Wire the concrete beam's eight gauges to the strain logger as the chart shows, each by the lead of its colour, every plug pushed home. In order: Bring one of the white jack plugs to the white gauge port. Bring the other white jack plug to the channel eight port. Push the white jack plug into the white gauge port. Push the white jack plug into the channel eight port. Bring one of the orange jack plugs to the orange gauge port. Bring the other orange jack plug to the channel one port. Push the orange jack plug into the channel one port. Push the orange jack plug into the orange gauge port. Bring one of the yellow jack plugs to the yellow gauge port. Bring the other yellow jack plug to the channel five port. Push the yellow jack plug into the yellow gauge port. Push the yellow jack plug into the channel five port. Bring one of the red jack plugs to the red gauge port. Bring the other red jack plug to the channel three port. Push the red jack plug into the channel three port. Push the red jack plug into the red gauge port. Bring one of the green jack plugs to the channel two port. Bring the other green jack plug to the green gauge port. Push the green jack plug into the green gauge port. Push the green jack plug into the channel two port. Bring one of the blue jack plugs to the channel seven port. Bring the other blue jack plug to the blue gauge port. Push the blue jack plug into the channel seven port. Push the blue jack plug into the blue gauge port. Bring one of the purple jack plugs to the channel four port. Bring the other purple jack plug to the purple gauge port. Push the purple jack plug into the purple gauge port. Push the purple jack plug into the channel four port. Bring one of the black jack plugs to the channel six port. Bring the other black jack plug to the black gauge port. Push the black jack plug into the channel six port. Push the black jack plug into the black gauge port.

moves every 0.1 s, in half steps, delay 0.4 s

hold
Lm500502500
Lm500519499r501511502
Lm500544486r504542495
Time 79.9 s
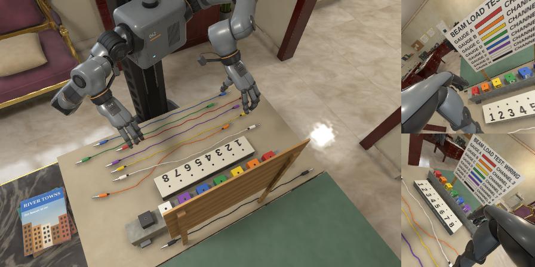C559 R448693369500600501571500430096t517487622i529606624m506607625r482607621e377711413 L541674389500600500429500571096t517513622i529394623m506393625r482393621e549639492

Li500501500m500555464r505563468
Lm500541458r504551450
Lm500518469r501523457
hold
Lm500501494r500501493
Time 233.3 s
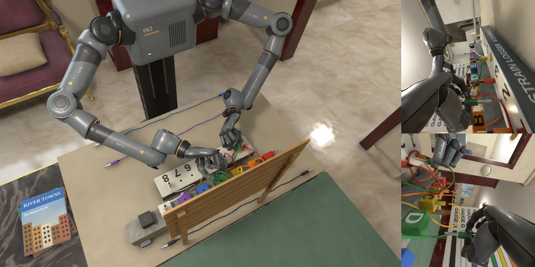C559 R528707333550539423585462536001t518533608i525556609m506545562r486544556e399676379 L549731371546540421573533559001t517468608i525445609m506455563r486457556e592669480

L500502500497500500500t505486494i499513491
L500506500
L500512500494500500500t505485493
L501514501493500499500i499514490
L500512500
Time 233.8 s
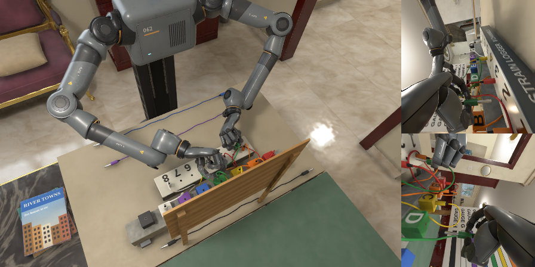C559 R528707334550539423585462536001t518533608i525556609m506545563r486544556e399676379 L549731371546539420573533559001t517468608i525446609m506455563r486458556e592669480

Rt503512494 L500508500497500500500
hold
hold
hold
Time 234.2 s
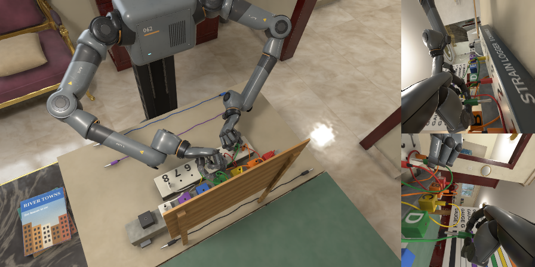C559 R529707333550539423585462536001t518533608i525556609m506545563r486544556e399676379 L549734371547536419574535558001t517468608i525445609m506455563r486458556e591672479

L494500500501500499500
L489500504501502496500
L482504505501502496500e498500493
L483508507503500497500e497504492
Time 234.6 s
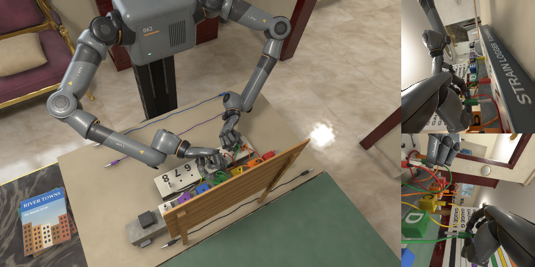C559 R528707333550539423585462536001t518533608i525555609m506545563r486544556e399676379 L549734371546535419573536558001t517468608i525445609m506455563r486458556e591672479

L494510500e497506495
L507510495e497504495
L515506489
L522502487
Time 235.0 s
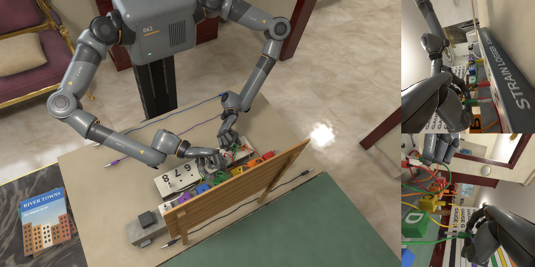C559 R528707333550539423585462536001t518533608i525555609m506545563r486544556e399676379 L546735372547535419575533558001t517468608i525445609m506455563r486458556e590673478

L523502486
L523502486
Rt502512495 L522500487
L522500487
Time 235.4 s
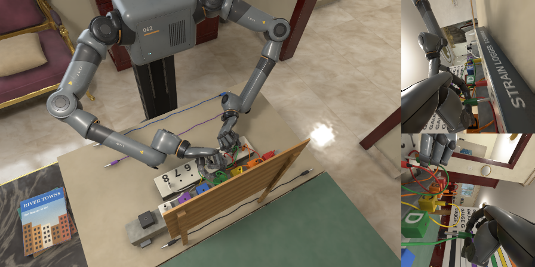C559 R528707334550539423585462536001t518533608i525555609m506545563r486544556e399675379 L548736370547535419575533558001t517468607i525445609m506455563r486458556e590673477

L516498491t502482491i499516489
L507496495t503480489i499518487
L496496504t504477488i499520485
L484496512t505476486i498522483
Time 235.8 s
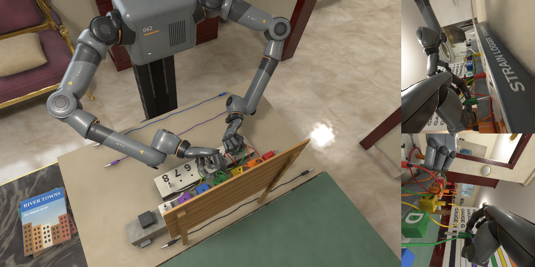C559 R528707334550539423585462536001t517533608i525555609m506545563r486544556e399675379 L553736367547535419575533558001t517468607i525445609m506455563r486458556e590672477

L478496518t506476486
L478496518t506479489i498520486m500500499r500499500
L484494512t507484492i499516489m500500498r500499499
L492494503t506489495i499512492
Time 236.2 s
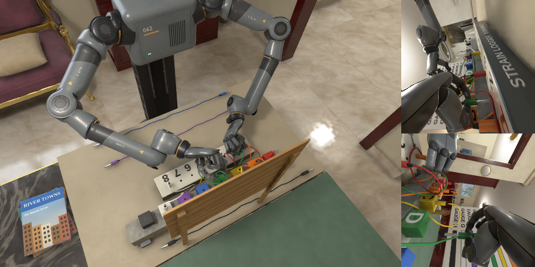C559 R529707333550539423585462536001t516533608i525555609m506545563r486544556e399675379 L552736368547535419575533558000t514466607i525445609m506455563r486458556e590672477

L497496500i499511493m500500499
Lt506489495m500500501r500500501
hold
hold
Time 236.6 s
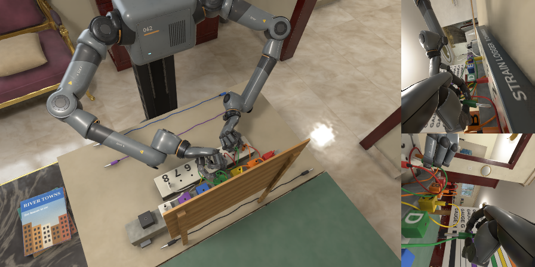C559 R528707334550539423585462536001t516533608i525555609m506545563r486544556e399675379 L549735371547535419575533558000t512466607i525446609m506455562r486457555e590672479

hold
hold
L500500500497500503500
L500500500496500507500e500498494
L501500499492502512500
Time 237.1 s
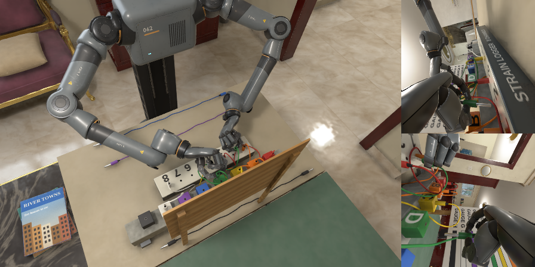C559 R528707334550539423585462536001t516533608i525555609m506545563r486544556e399675379 L549735371547535419575533558000t513466607i525446609m506455563r486457556e590672479

L501498499490504515500
L501500499491502516500
L501500499491502516500
L501500499494502513500
L501500499495502509500
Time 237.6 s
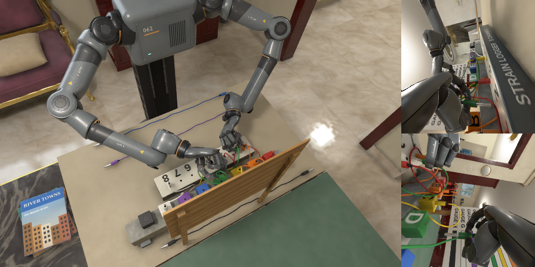C559 R528707334550539423585462536001t516533608i525555609m506545563r486544556e399676379 L549735370545535418573539556000t513466607i525446609m506455563r486457556e590672478

hold
L500500500499500501500
hold
hold
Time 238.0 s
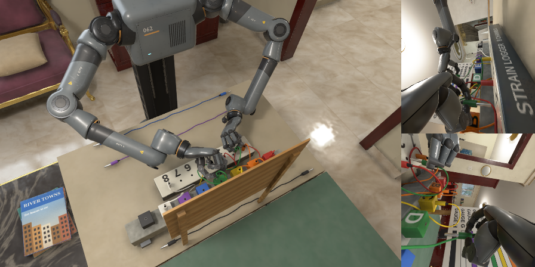C559 R529707334550539423585462536001t516533608i525555609m506545563r486544556e399676379 L549735370539535415569550552000t513466607i525446609m506455563r486457556e590674478

L499500501500502500500
L495500503500504500500
L492502503500504500500
L492504503500506500500
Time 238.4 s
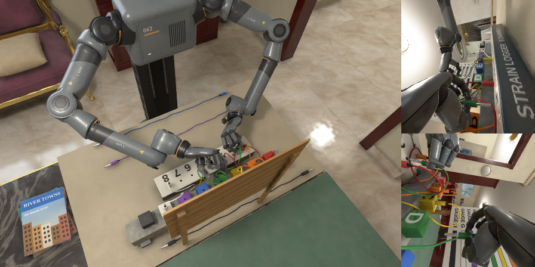C559 R528707333550539423585462536001t516533608i525555609m506545563r486544556e399676379 L549735370538534414568553551000t513466607i525446610m506455563r486457556e590674478

L499506501
L505506497
L505504497
L507500498
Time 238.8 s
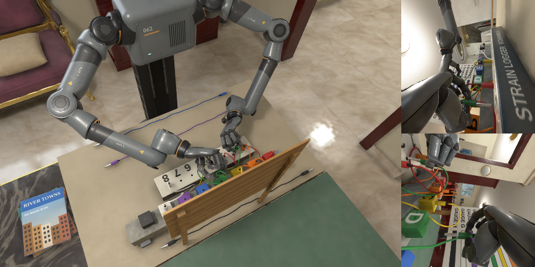C559 R528707333550539423585462536001t516533608i525555609m506545563r486544556e399676379 L548735370536534413569553549000t513466607i525446610m506455563r486457556e590674478

hold
hold
L500500500
hold
